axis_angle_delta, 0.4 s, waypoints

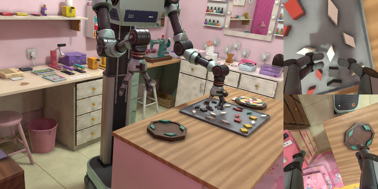R 553 -283 241, 0 0 -100, 0 100 0, 126, tips 0 -75 146, 12 74 147, -12 74 147. L 524 300 48, 0 0 -100, -16 -99 0, 30, tips 0 24 129, 12 -23 131, -12 -23 131. Base. Camera 1514 -921 629, -77 54 -33, 55 83 8

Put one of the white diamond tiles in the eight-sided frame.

right position: -0.1 0.1 0.0
left position: 0.0 0.0 -3.4; rotation: 0.00 -0.31 -0.95 0.5; gripper: 3.0; thumb: 0.0 0.0 0.0; index: 0.0 0.0 0.0; middle: 0.0 0.0 0.0
base: 0.0 0.0 0.0
